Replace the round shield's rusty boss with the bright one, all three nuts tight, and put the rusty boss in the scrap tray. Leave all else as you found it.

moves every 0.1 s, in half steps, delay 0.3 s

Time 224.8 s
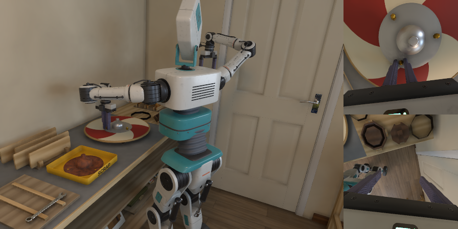C520 R565583688500600500574500567128e618529636 L401663609500600500593500463020e401584535

L498502500502384500500e499500496
L500500498500384500500
L501502498500384500500
L500500500500384500500
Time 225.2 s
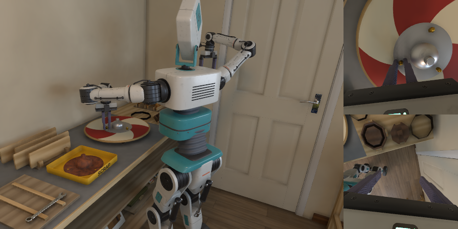C520 R565583688500600500574500567128e618529636 L401663609500600500582500557020e402585535

L500502500500384500500
L500500502500384500500
L502502501500384498500
L500502500500390500480e500500500
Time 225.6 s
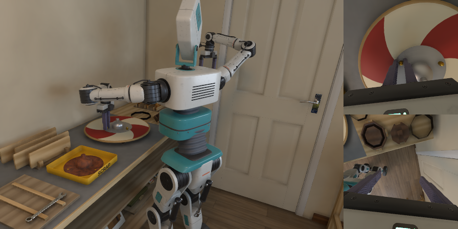C520 R565583688500600500574500567128e618529636 L401663609500600500520500598020e402586535

L500500498500432500500
L500500498500476500500
hold
hold
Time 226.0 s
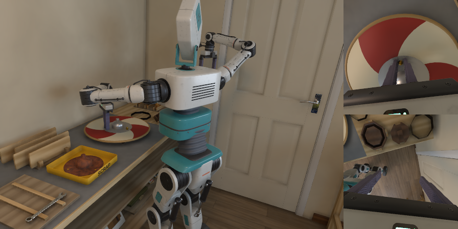C520 R565583688500600500574500567128e618529636 L401663609500600500439500580020e402587535

hold
L500502500500548500500
L500502500500598500500
L500502500500616500500
